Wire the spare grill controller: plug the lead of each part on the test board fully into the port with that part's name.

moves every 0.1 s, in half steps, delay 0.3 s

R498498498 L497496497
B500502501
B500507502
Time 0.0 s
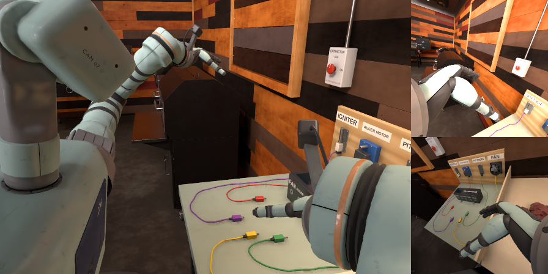C520 R530559330452553570587537532080t513490603i518589604m503590605e521570230 L512523456584550518510518402081t513510603i518411604m503411605e428546464

L498498502 B500513505
B500520508
R496496509 B501526510
B501532512
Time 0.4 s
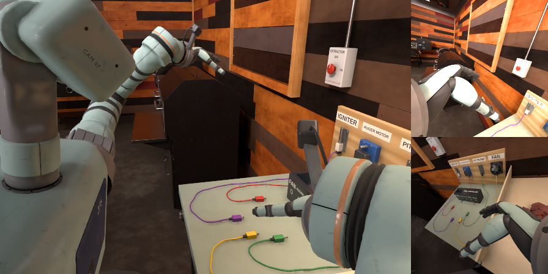C520 R529559331452553570587537532080t513490603i518589604m503590605e521570232 L511523457584550519510519402081t513510603i518411604m503411605e428546465

B500538514
B500544516
B500549518
B500553520
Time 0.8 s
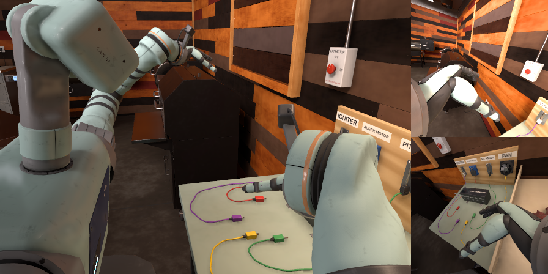C520 R528559348449553568586537535080t513490603i518589604m503590605e522569246 L505523473584551521514518403081t513510603i518411604m503411605e422546476

B500557522
B500561524
B500564524
B500567525
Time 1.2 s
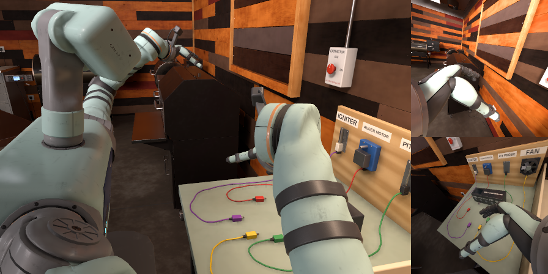C520 R524559371446553566584537540080t513490603i518589604m503590605e523569272 L495523495582551525519518403081t513510603i518411604m503411605e411546496

B500569526
B500570527
B500572527
B500572527
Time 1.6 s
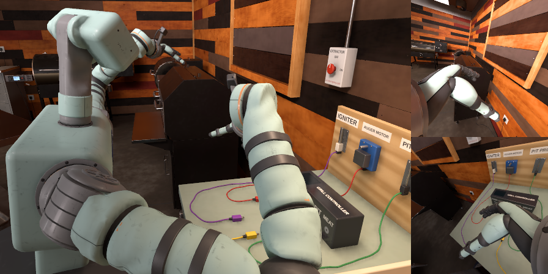C520 R515559411441553561581537547080t513490603i518589604m503590605e523569307 L476523532580551532527518405081t513510603i518411604m503411605e394546522

B499571527
B499569526
B500568525
B500566525
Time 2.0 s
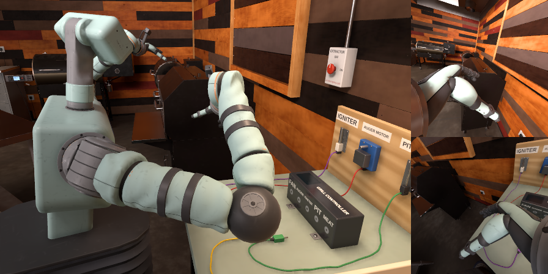C520 R502559450436553556576537553080t513490603i518589604m503590605e520569346 L453523567577551539535518408081t513510603i518411604m503411605e373546549

B500563524
B500559523
B500555521
B500551519
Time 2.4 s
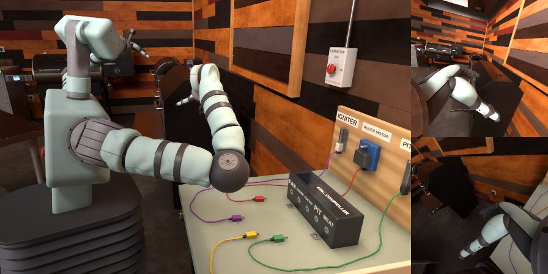C520 R487559484432553550572537559080t513490603i518589604m503590605e513569383 L429523598574551545542518411081t513510603i518411604m503411605e350546574

B500547517
B500541516
B500535514
B501529511
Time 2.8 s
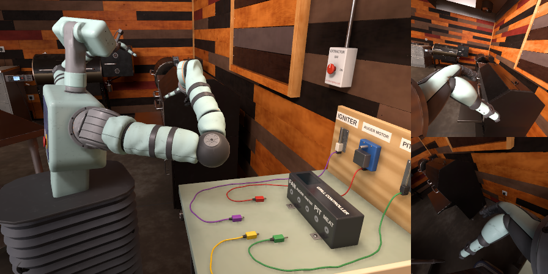C520 R473559512429553546568537563080t513490603i518589604m503590605e505570413 L408523621571551549547518414081t513510603i518411604m503411605e330546593

B501523508
B500517506
B500511504
hold
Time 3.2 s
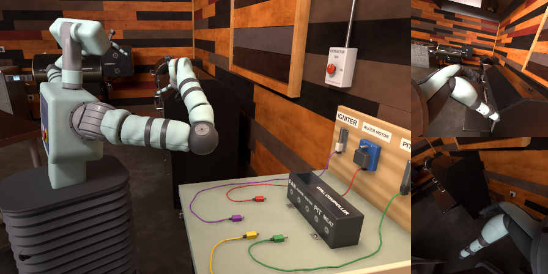C520 R464559528427553543565537566080t513490603i518589604m503590605e499570432 L394523635569550552551518416081t513510603i518411604m503411605e317545604

hold
hold
hold
hold
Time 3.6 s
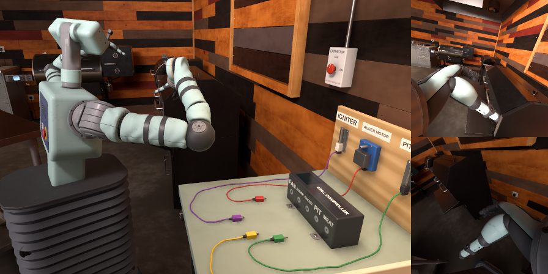C520 R462559532427553542565537567080t513490603i518589604m503590605e497570438 L391523638568550553551518416081t513510603i518411604m503411605e313545608

hold
Rm500499500
Ri498500500m500487500
Ri497500500m500460488
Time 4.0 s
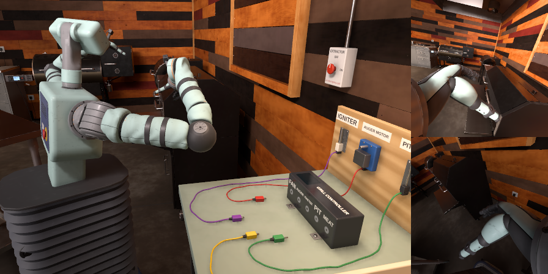C520 R462559532426553542565537567080t513490603i518589604m503590605e497569438 L392523638568551553551518416081t513510603i518411604m503411605e313546608

Ri496500500m501453471
Ri497500500m502463460
Ri498500500m502483468
hold
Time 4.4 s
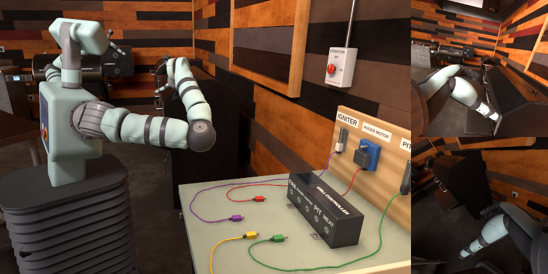C520 R462559532426553542565537567074t513490603i516589604m503563601e497569438 L391523638568551553551518416081t513510603i518411604m503411605e313546608

hold
Rm500500498
hold
R499500496502498502500
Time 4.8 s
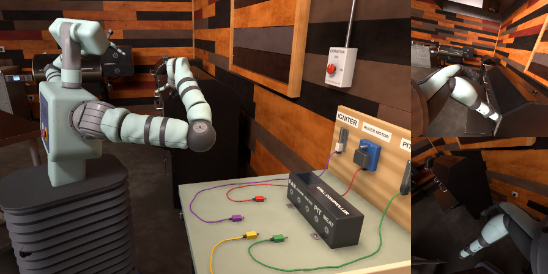C520 R462559532426553542565537567061t513490603i513589604m505537564e497569438 L391523638568551553551518416081t513510603i518411604m503411605e313546608

R495502493503496507500e498502483
R494504488506492510500e494498470
R495508487509492516500e491500459
R495508485513492523500e487500450
R500504482516496528500e483498441
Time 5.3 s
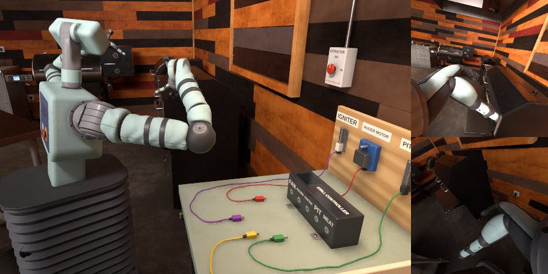C520 R462560531425551542563538568061t513489603i513589604m505537562e497570436 L391523638568551553551518416081t513510603i518411604m503411605e313546608

R510498482521502535500e478494434
R522494484524510540500e474490433
R542492485525524543500e469484429
R568494483527538545500e463474428
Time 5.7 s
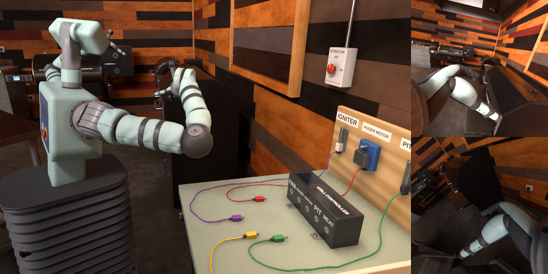C520 R461561528415534542553540575061t513489603i513589604m505537562e494569425 L391523638568551553551518416081t513510603i518411604m503411605e313546608

R598504477524554547500e458466431
R626520467517572543500e456462439
R651542448509586535500e455450445 Le500500500
R664566418496596528500e455444455
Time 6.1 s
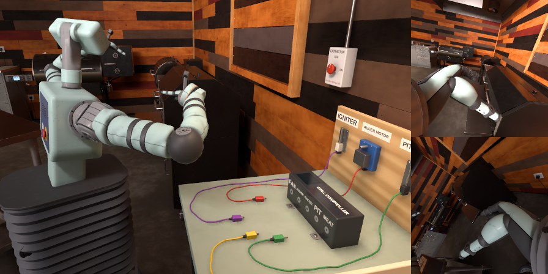C520 R471559526419497559552543574061t513489603i513589604m505537562e487565410 L391523638568551553551518416081t513510603i518411604m503411605e313546608

R664590383481604522500
R648606347465606517500
R620608314454602512500
R586600292442596510500
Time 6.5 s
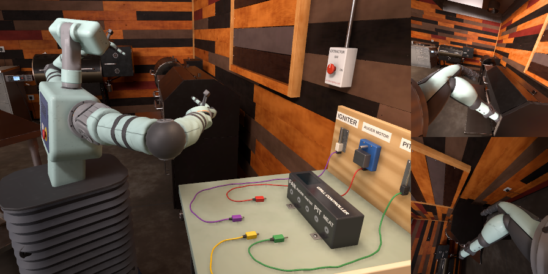C520 R505568515473476593575556536061t513489603i513589604m505537562e477555397 L392523638568550553551518416081t513510603i518411604m503411605e313546608

R551584284434588510500
R519562291432578509500e477448509
R495540306432566509500
R478518333438556513500
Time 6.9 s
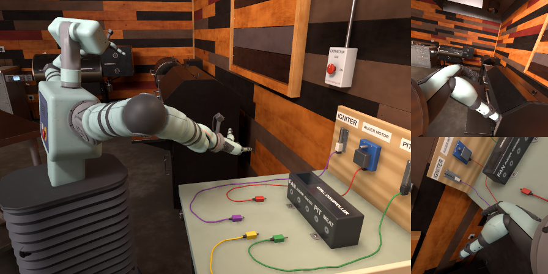C520 R533590482540503592571563467061t513489603i513589604m505537562e468539393 L391523637568551553551518416081t513510603i518411604m503411605e312545608

R470502362446546512500
R469496394457534511500
R476492427468524507500
R485494458481514504500
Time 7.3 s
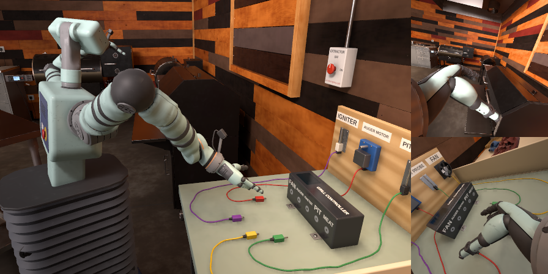C520 R536604431579547540529529409061t513489603i513589604m505537562e463527396 L392523637568551553551518416081t513510603i518411604m503411605e313545608

R493496484
R499496496500502500500
R498498500500502500500
hold
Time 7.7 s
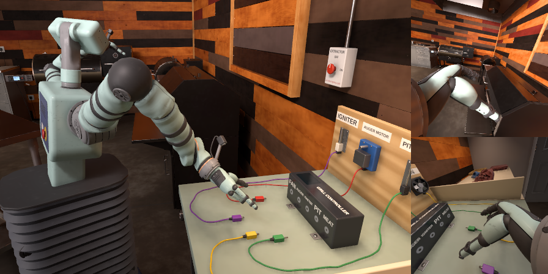C520 R531604413580559511510506401061t513489603i513589604m505537562e462523398 L391523637568551553551518416081t513510603i518411604m503411605e313545608

Rt500501500i500499500
R503506497500506498500t500507501i500493501
R506516491500512498500t500512501i500489501
R512532482500520498500t500515501i500486501
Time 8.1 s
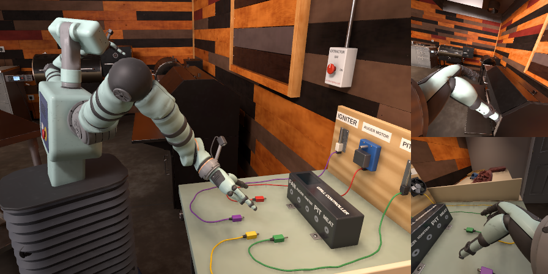C520 R531604412580559510508505400061t513489603i513589604m505537562e462523398 L392523637568551553551518416081t513510603i518411604m503411605e313545608

R518544475501526496500t500513500i500486500
R518546475499530496500t500512500i500487500
R517540479499532496500t500513500i500488500
R514534485501528496500t500513500i500489500
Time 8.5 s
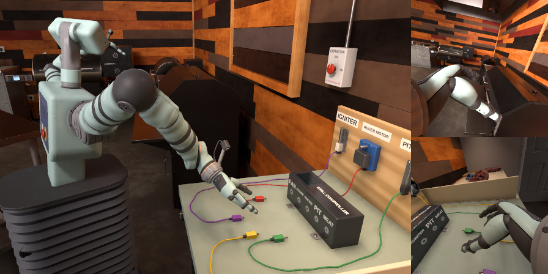C520 R532608410581558502499505400044t513500605i513578605m505537562e465531395 L391523638568551553551518416081t513510603i518411604m503411605e313545608

R509528488501524496500t500510499i500491499m500500499
R504518491498516498500t500498500i499500500m500499500
R501510494t499500500i500498500m500500501
R501502496t501508498i501491498m499500500
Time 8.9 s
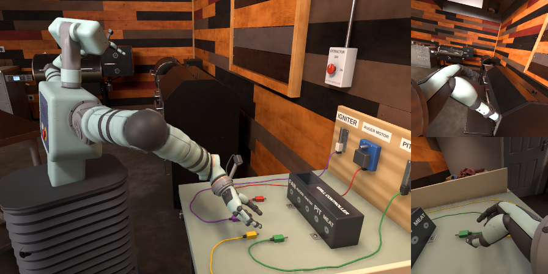C520 R537618405581556484477505403022t513515605i513562605m505537562e469550391 L392523637568551553551518416081t513510603i518411604m503411605e313545608

R498498498t503531489i504470488m500500498
Rt500502500i499500500m500501500
Ri498509503m500500501
Ri497515505m500500501
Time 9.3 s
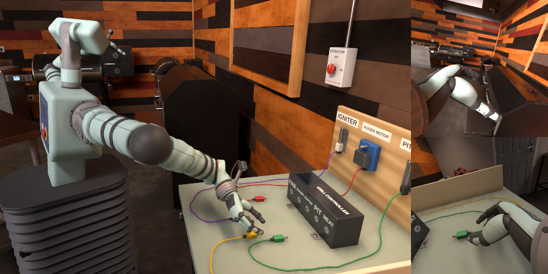C520 R538621403580555478470505405015t513519604i513557605m505536563e471557391 L392523637568551553551518416081t513510603i518411604m503411605e313545608

hold
R498496500
R496494499
hold
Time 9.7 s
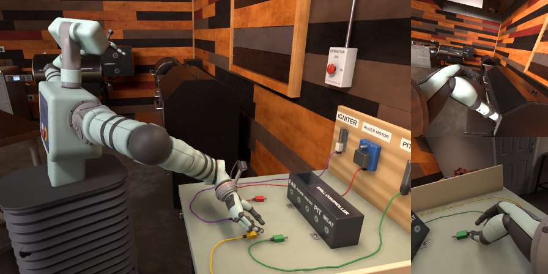C520 R538621403580555478470505405010t513523604i513556605m505537562e471557391 L392523637568551553551518416081t513510603i518411604m503411605e313545608

R498496500
hold
hold
R510504494
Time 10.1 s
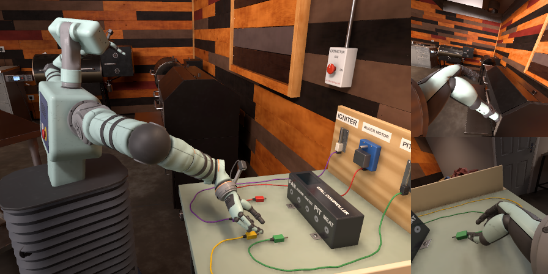C520 R537621403580555478470505405014t513521604i513558606m505537562e471556391 L392523637568551553551518416081t513510603i518411604m503411605e313545608

R523514491
R525520489
R523522489502500500500
R518522492
R512518494
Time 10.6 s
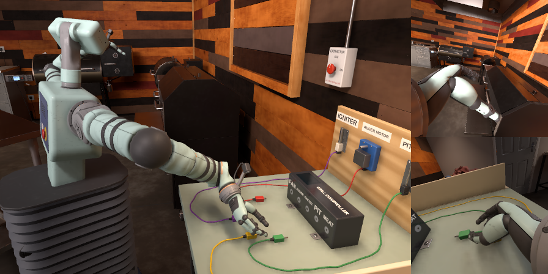C520 R541623402580555478470505405014t513521604i513558606m505537562e471559391 L391523637568551553551518416081t513510603i518411604m503411605e313545608

R505512497
R502506498
R500504500
hold
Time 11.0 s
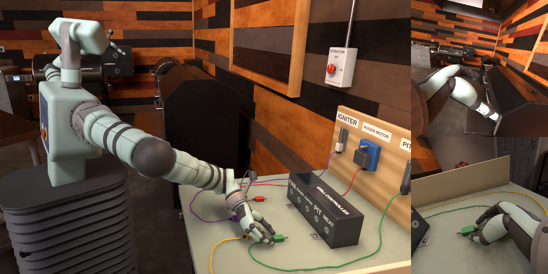C520 R545628401580556478470506405014t513521604i513558606m505537562e472565392 L392523637568551553551518416081t513510603i518411604m503411605e313545608

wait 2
Rt500505500i499495500
hold
Ri499494499
Rt500504500i500493499
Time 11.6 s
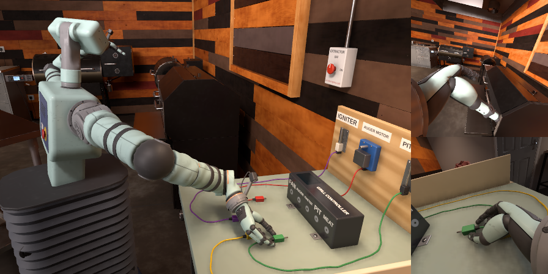C520 R545629401580555478470505405014t513521604i514558606m505537562e472566392 L391523638568551553551518416081t513510603i518411604m503411605e313545608

Rt500503500i500494499
Rt500503500i500496500
Rt500501500i500499500
Rt500505498i500495498m500500499
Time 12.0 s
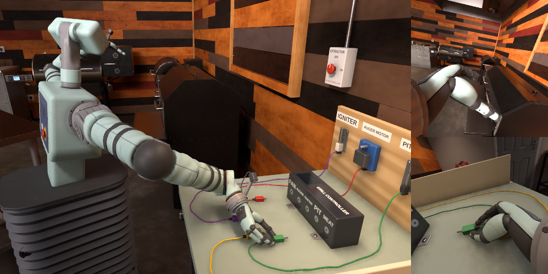C520 R545629401580555478470505405006t513526604i513553605m505536562e472566392 L391523637568551553551518416081t513510603i518411604m503411605e313545608

Rt501510497i501490497m500500497
Rt501511496i502489496
Rt501511497i502489496m500500497
Rm500500497
hold
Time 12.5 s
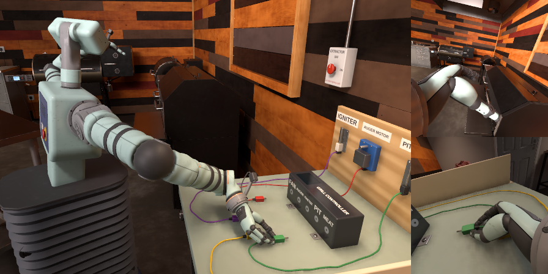C520 R545629401580555478470505405003t513528604i513550605m505537561e472566392 L391523638568551553551518416081t513510603i518411604m503411605e313545608

Rm500500497
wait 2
R500490500m500500498
R502478500
R511464507t500507498i500494498m500500498
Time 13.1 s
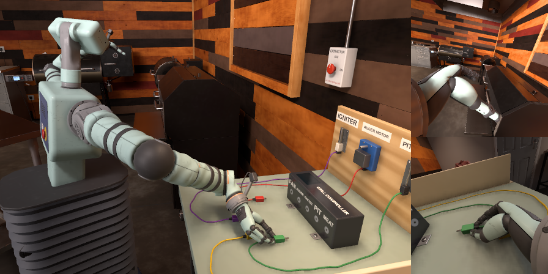C520 R545629401580555478470506405002t513528604i514549605m505537556e472566392 L391523637568551553551518416081t513510603i518411604m503411605e313545608

R527456518500496500500t500504499i500497499m500501499
R542460524500492500500
R552474526500492500500m500500501
R552488522502492500500
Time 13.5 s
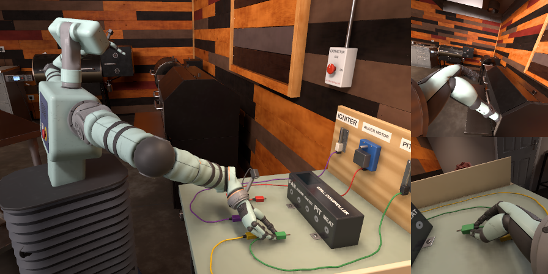C520 R547625401580556478470506405002t513528604i514549605m505537554e472564392 L392523637568551553551518416081t513510603i518411604m503411605e313545608

R546496515502492500500t501506498i501494498
R533500509500494500500t501507498i501493498
R520502504t501508498i501492498m500501499
R510500502t500507498i501493498
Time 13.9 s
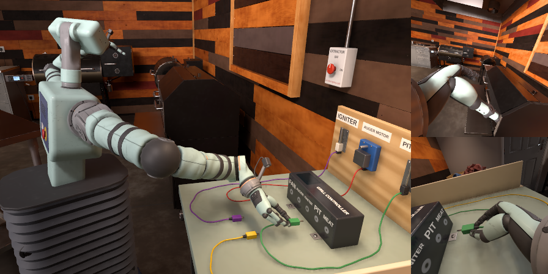C520 R558620407581556483476506403003t513528604i513550605m505537554e476567395 L392523637568551553551518416081t513510603i518411604m503411605e313545608

Rt500504499i501496499
Rm500500501
hold
Rm500499501
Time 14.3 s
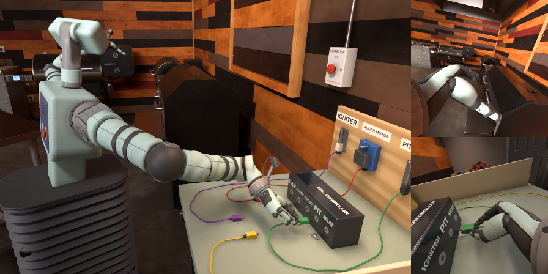C520 R563621409581557485478506403003t513528604i513550605m505538554e478571398 L392523637568551553551518416081t513510603i518411604m503411605e313545608

R502496498500496498500
R508496500500492498500
R510496500500492500500
R510496502
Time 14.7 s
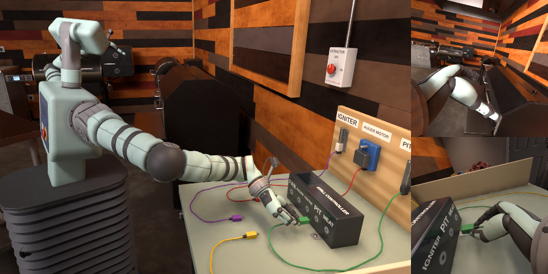C520 R563621409581556485478506403003t513528604i514550605m505538555e478571398 L392523637568551553551518416081t513510603i518411604m503411605e312545608

R508498502
R508498502
R506496501
R506496501
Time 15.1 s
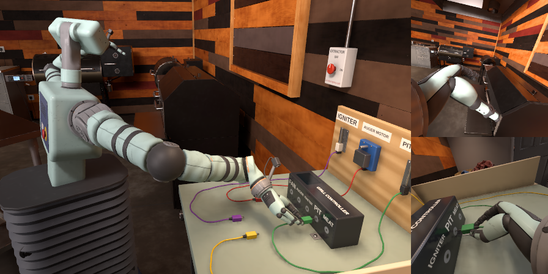C520 R566621409582556489483506402003t513528604i514550605m505537555e478571398 L392523637568551553551518416081t513510603i518411604m503411605e313545608

R506498501500500498500t500505498i500494498
R504498501t501506499i501492498
Rt501507498i501491497m500500499
Rt502508498i502489497m500501499
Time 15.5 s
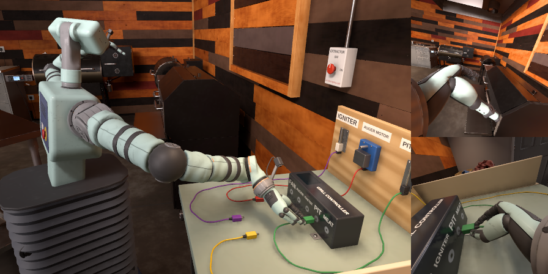C520 R567620409582556489483506402003t513528604i514550605m505537555e479572399 L391523637568550553551518416081t513510603i518411604m503411605e313545608

Rt502509497i502488496m500501498
R505498503t502510497
R509498506i502487496
R510498509t501510497
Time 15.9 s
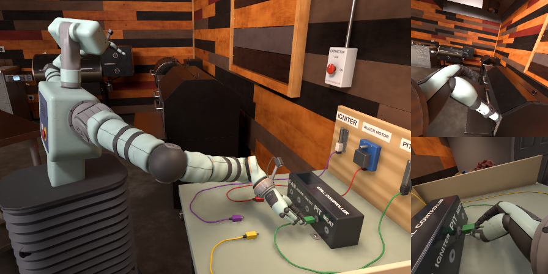C520 R568621409582556489482506402002t512529604i513551605m505537554e479572399 L391523637568550553551518416081t513510603i518411604m503411605e313545608

R512498511
R515498514
R519498515
R519500517t500506498i503485495
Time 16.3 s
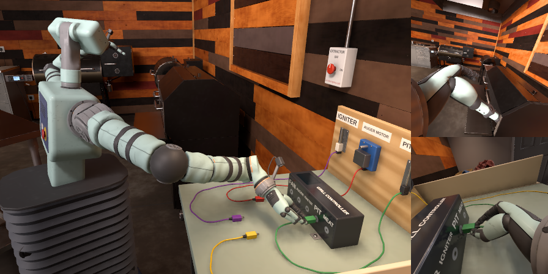C520 R569621410582556489482506402001t513530604i513551606m505538553e479573400 L391523637568550553551518416081t513510603i518411604m503411605e313545608

R518500519t501506498
R519502517
R520502513
hold
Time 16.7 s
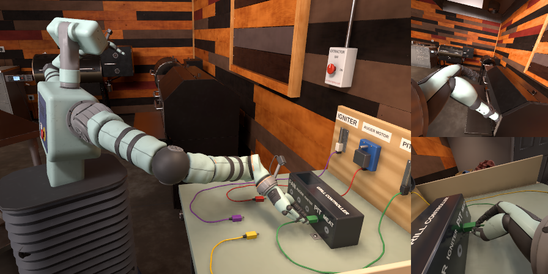C520 R570620412582556488482506402000t513535603i512556607m505538553e481575403 L391523637568550553551518416081t513510603i518411604m503411605e313545608

R519502506
R514502501
R504502493
R500500490
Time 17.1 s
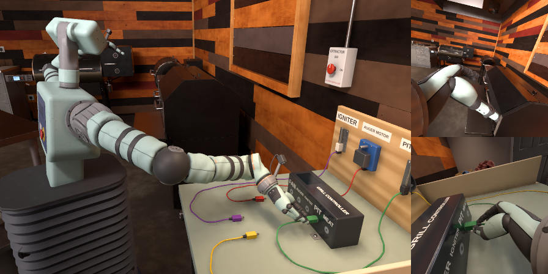C520 R570620413582556488481506402000t514538601i512559607m505538553e481576404 L390523637568550553551518416081t513510603i518411604m503411605e313545608

Rt500504498
Rt500506497i502484495
Rt500507497
hold
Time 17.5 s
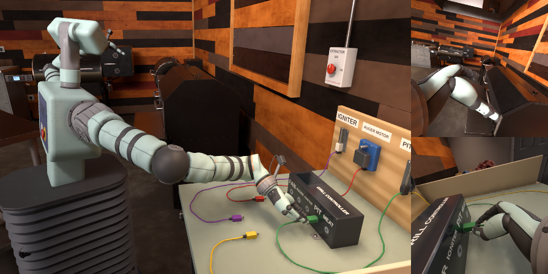C520 R570620411582556488482506402000t514535602i513555606m505538553e480574402 L391523637568550553552518416081t513510603i518411604m503411605e312545608

R504498501t500504499i501493498
R500496500t500501500i500501500
Rt500499500i500501500
Rt500498500i500501500
R494488499t500497500i500502500
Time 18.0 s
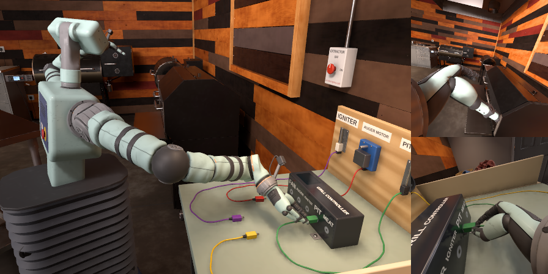C520 R570620411582556489482506402000t514534602i512554606m505538553e480574401 L391523637568550553551518416081t513510603i518411604m503411605e313545608

R484472498500500500500t500497500i500502500
R461462499500502502500t500493501i501504499m500499504
R434460503500504502500t499492501i500502499m500499503
R415468512500506500500t499492501i500500499m500500505
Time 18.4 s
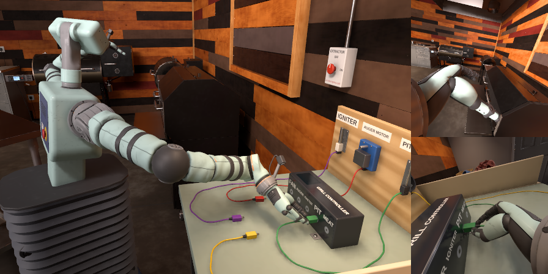C520 R570619411582556489483507402002t514532603i512557606m505538553e480573401 L392523638568551553551518416081t513510603i518411604m503411605e313545608

R406482518500506502500t499494501m500500505
R404494523500506502500m500500505
R406500526500508502500m500500504
R407506528501508504500m500500503
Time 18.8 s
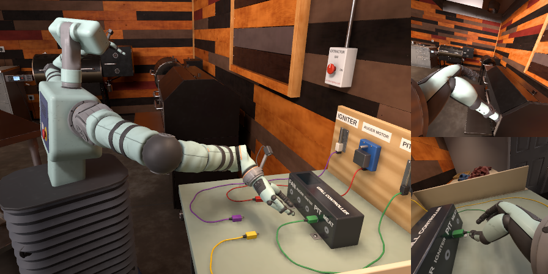C520 R557612412582556487480506402011t513525603i513559605m505537556e476563395 L392523637568550553551518416081t513510603i518411604m503411605e312545608

R409510529501508504500
R412516527500508502500
R418520527500506502500
R431522523502506502500
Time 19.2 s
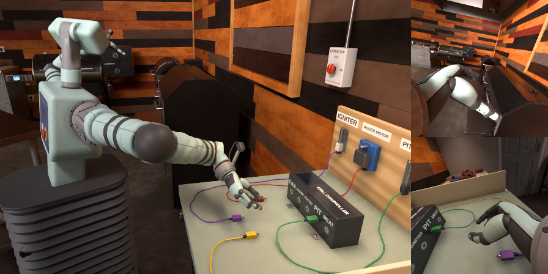C520 R536612418580557483476506403014t512521604i512559605m505537561e473556393 L392523637568551553551518416081t513510603i518411604m503411605e313545608

R447524519
R462522514500502502500
R475516509500502502500
R485510503
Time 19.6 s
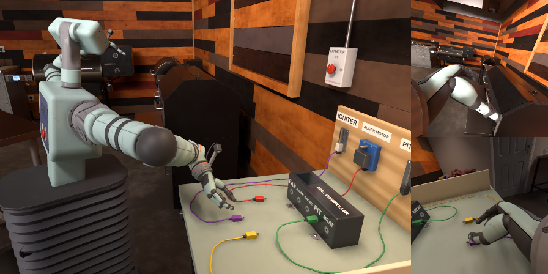C520 R518617424579558480471506404014t512521604i513559605m505537562e474560394 L391523637568551553551518416081t513510603i518411604m503411605e313545608

hold
hold
hold
R514508491e500502500
